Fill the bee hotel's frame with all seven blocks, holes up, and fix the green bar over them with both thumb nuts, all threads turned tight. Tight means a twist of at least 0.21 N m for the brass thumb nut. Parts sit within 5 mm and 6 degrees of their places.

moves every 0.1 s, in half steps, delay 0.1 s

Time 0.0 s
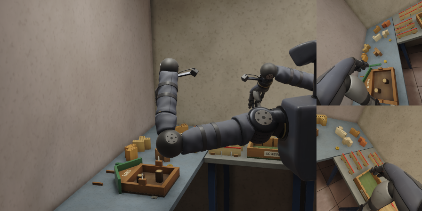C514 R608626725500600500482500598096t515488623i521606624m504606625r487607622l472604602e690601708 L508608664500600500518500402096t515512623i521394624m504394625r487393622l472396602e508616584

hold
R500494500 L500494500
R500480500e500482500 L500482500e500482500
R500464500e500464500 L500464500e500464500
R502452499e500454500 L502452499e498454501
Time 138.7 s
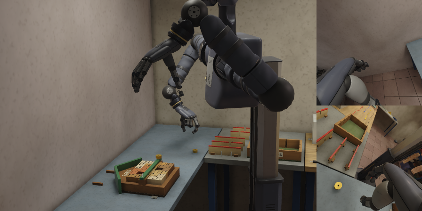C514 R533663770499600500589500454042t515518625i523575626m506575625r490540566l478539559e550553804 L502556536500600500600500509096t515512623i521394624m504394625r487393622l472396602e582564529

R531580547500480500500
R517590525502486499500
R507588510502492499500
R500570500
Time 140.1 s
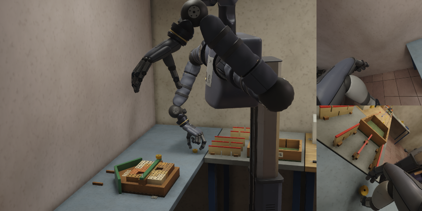C514 R541690781500600500595500469041t515519625i523574626m506575625r490540566l478539559e547573802 L502557536500600500600500509096t515512623i521394624m504394625r487393622l472396602e582564529

R496518502t500505500i500494500m500494500
Rt500504500i500494500m500494500
Rt500505500i500494500m500495500
R501500497t500505500i500494500m500494500
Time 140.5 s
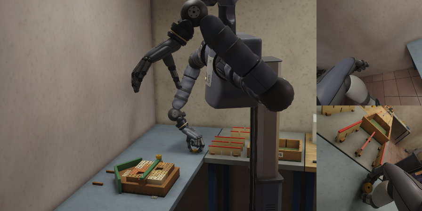C514 R540694782500600500595500470026t515526625i523566626m506568626r490540566l478539559e546577801 L502556536500600500600500509096t515512623i521394624m504394625r487393622l472396602e582564529

Rt500501500i500498500m500494500
Rt500502499i500497499m500499499
Rt501509498i500495498m500498498r500500499
Rt502516496i499493498m500496497r500500497l501500497
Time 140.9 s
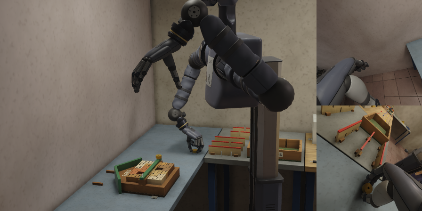C514 R540694781500600500595500470022t514526625i524562626m506563626r490540566l478539559e546577801 L502557536500600500600500509096t515512623i521394624m504394625r487393622l472396602e582564529

Rt502518495i499492497m500493497
Rr500500497l501501497
Ri498491497m500492497r500500497l501501497
R500486500
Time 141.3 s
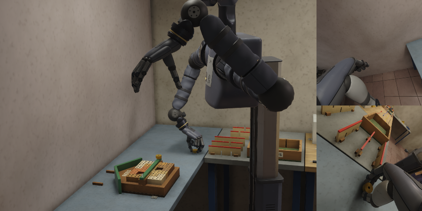C514 R540694781500600500595500470019t515529624i524562625m506564625r490540563l479539557e546577801 L502556536500600500600500509096t515512623i521394624m504394625r487393622l472396602e582564529

R500460500t502516495r500500497l500500498
R499432498500502500500r500501497l500500498
R497408495500506500500t502517495m500491497l500500498
R491400482500510500500i499490497r500501497l500501498
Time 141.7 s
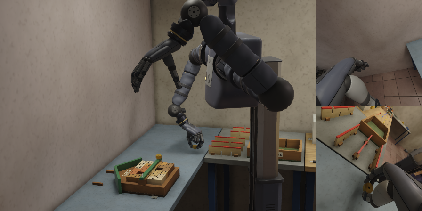C514 R540687781500600500595500469019t515529624i524562625m506564625r490540560l479540554e547570803 L502556536500600500600500509096t515512623i521394624m504394625r487393622l472396602e582564529

R480408461500510500500
R469430437499510498500
R458454420499512498500r500501499l500501499
R454476411499512498500
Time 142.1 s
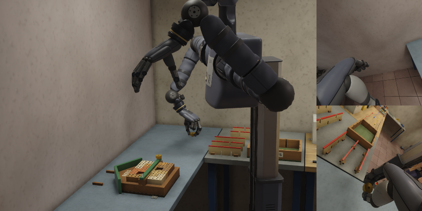C514 R536667773500600500593500463019t515529624i525561625m507564625r490541557l478541552e549556804 L502556536500600500600500509096t515512623i521394624m504394625r487393622l472396602e582564529

R452492408500510500500
R450500404500510500500r499501499
R450500404500512500500e465572485
R450500404498512501500
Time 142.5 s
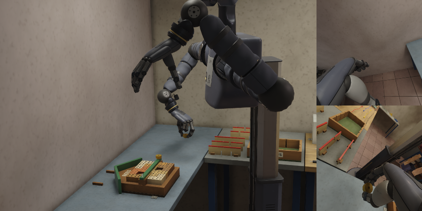C514 R525664753500600500589500455019t515529624i525561625m507564625r490542556l478541551e545567803 L502556536500600500600500509096t515512623i521394624m504394625r487393622l472396602e582564529

R450500404498510501500
R452500403500510500500
R453500405500512500500
R451500406500512500500
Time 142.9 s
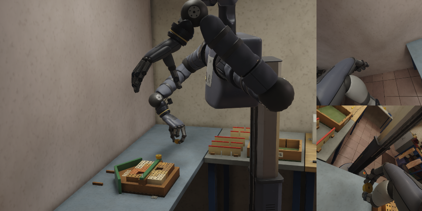C514 R515664732500600500585500448019t515529624i525561625m507564625r489542556l478541551e536583797 L502556536500600500600500509096t515512623i521394624m504394625r487393622l472396602e582564529

R451500406498510501500
R450498404499510503500
R452498403500512500500
R453500405500512500500
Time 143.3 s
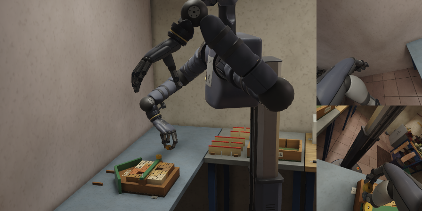C514 R504664712500600500581500441019t515529624i525561625m507564625r489542556l478541551e525598786 L502556536500600500600500509096t515512623i521394624m504394625r487393622l472396602e582564529

R453500405498510501500
R451498406499510503500
R451498406500510500500
R453500405500510500500t503518495r500501500
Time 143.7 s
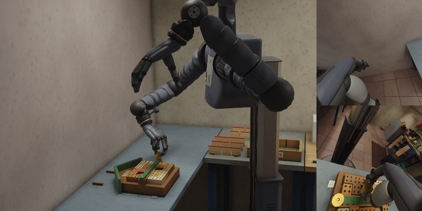C514 R493664691500600500576500435019t515529624i525561625m507564625r489542556l478541551e513607770 L502556536500600500600500509096t515512623i521394624m504394625r487393622l472396602e582564529

R453500405499512503500e454514420
R454504407499512503500
R455510413498510501500
R464516431498508501500
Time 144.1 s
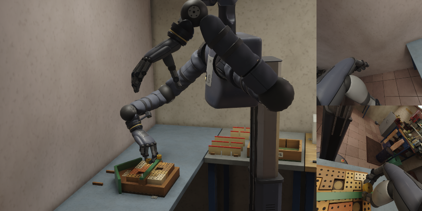C514 R483665671500600500570500429019t515529624i525561625m507564625r490543556l478541551e503611752 L502556536500600500600500509096t515512623i521394624m504394625r487393622l472396602e582563529

R478522457
R490520481
R497510495
hold
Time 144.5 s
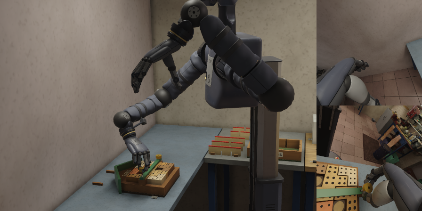C514 R477669660500600500568500426019t515529624i525561625m507564625r490543556l478541551e500613741 L502557536500600500600500509096t515512623i521394624m504394625r487393622l472396602e582563529

hold
hold
hold
hold
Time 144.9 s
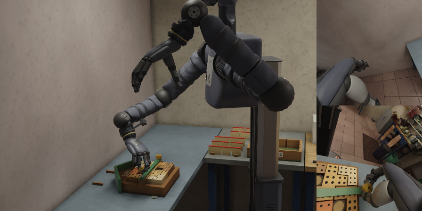C514 R477669660500600499568500426019t515529624i525561625m507564625r490543556l478541551e500613741 L502556536500600500600500509096t515512623i521394624m504394625r487393622l472396602e582563529

R500500500
hold
R500500500
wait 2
R500502500
R499504503502500499500
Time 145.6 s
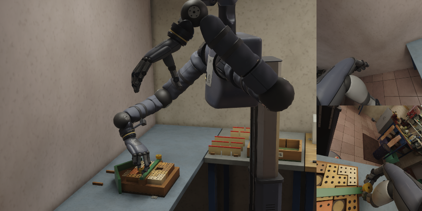C514 R477669660500600499568500426019t515529624i525561625m507564625r490543556l478541551e500613741 L502557536500600500600500509096t515512623i521394624m504394625r487393622l472396602e582563529

R500504504
R501504502
R500504500
R500504500
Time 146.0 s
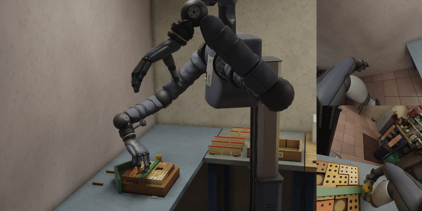C514 R477670660500600500568500426019t515529624i525561625m507564625r490543556l478541551e500613741 L502557536500600500600500509096t515512623i521394624m504394625r487393622l472396602e582563529

R500506500
R502510499
R500510500
R500510500
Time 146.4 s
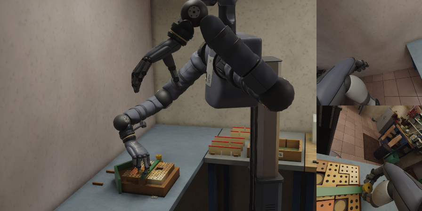C514 R477672660500600500568500426019t515529624i525561625m507564625r490543556l478541551e500614740 L502557536500600500600500509096t515512623i521394624m504394625r487393622l472396602e582563529

R500508500
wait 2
R500500500t502514496i498493498m499493497
Rt501505499i499498499m500498499
Rt500499500i500501500m500501500
Rt500498500i500502500m500502500
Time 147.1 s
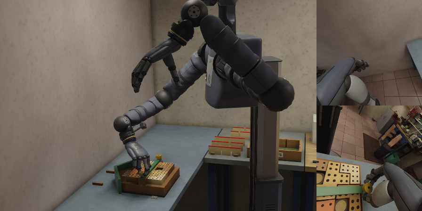C514 R477673660500600500568500426021t516527625i524562625m507564625r490543556l478541551e501614740 L502557536500600500600500509096t515512623i521394624m504394625r487393622l472396602e582563529

Rt500497500i500503500m500503500
Rt500496500i500504500m500504500
Rt500493500i500509500m500507500r500498503l500500503
Rt500496500r500499503l500499503
Rr500498507l501498506
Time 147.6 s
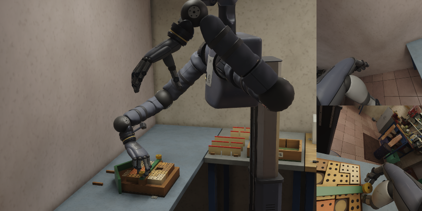C514 R477673660500600500568500426033t515522625i524569626m506570625r490542557l478541552e501614740 L502557536500600500600500509096t515512623i521394624m504394625r487393622l472396602e582563529

Ri499502500r500500504
R504500500r500499503l500500503
R521500496r500500502l500500502
R537500489r500500502
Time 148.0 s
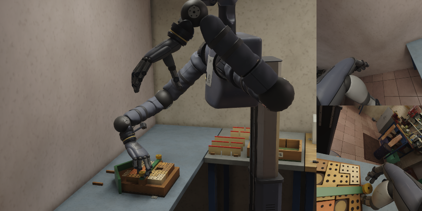C514 R478673660500600500568500426037t515521625i524573626m506572625r490541563l478540557e501614740 L502557536500600500600500509096t515512623i521394624m504394625r487393622l472396602e582563529

R538500487r500500502l501499502
R531500482t500504500r500500502l501500501
R520500474t499507499l501500501
R510498468t498509499r500499501
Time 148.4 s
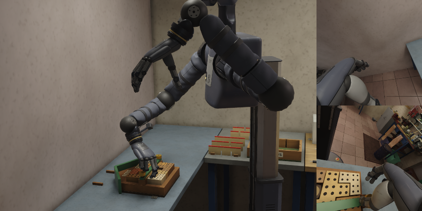C514 R485674657500600500567500426042t517516625i523573626m506572625r490541565l479539559e503616741 L502556537500600500600500508096t515512623i521394624m504394625r487393622l472396602e582563529

R495498469t496509499
R481500472t494506499
R471500484t492502499
R465500498t493498500
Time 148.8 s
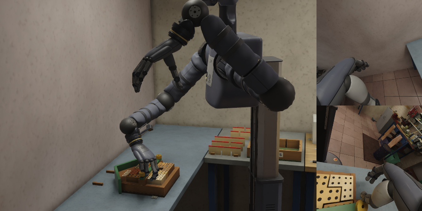C514 R484673651500600500567500426030t518528624i523573626m506572625r490540566l479539560e502616736 L502556536500600500600500509096t515512623i521394624m504394625r487393622l472396602e582563529

R468502512t494495500
R476502524t496492501
R487502532t499490501
R497502533t502489502
